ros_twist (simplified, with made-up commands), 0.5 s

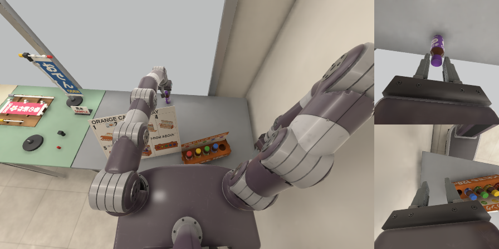R 208 -343 210, -13 2 -99, -24 97 5, 41. L 696 112 109, 27 -4 -96, 15 99 0, 34. Base. Camera 10 -4 862, 50 -2 -87, -4 -100 0

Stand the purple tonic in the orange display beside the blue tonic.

right_twist: {linear: {x: 0.000, y: 0.000, z: 0.000}, angular: {x: 0.00, y: 0.00, z: 0.00}}
right_gripper: {position: 0.041}
left_twist: {linear: {x: 0.001, y: -0.001, z: 0.000}, angular: {x: 0.00, y: 0.00, z: 0.00}}
left_gripper: {position: 0.012}
cmd_vel: {linear: {x: 0.000, y: 0.000}, angular: {z: 0.000}}
